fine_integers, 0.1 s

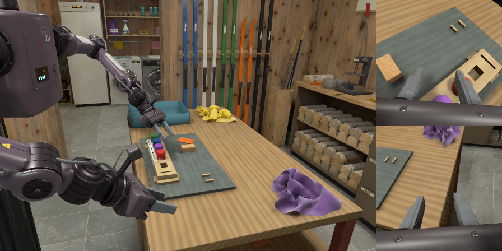R 485 -292 1033, 71 42 -57, 50 -86 -1, 45. L 481 215 983, 60 -42 -67, -52 -85 7, 50. Base. Camera 505 -786 1414, 6 93 -36, 100 -6 1
48522,-29152,103350,-24982,-6723,-13000,4536,48148,21506,98331,25561,-6752,10927,4990,0,0,0

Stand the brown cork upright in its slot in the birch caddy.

48458,-29145,103354,-24984,-6728,-13001,4536,49524,22911,98222,26812,-5047,10472,4990,0,0,2
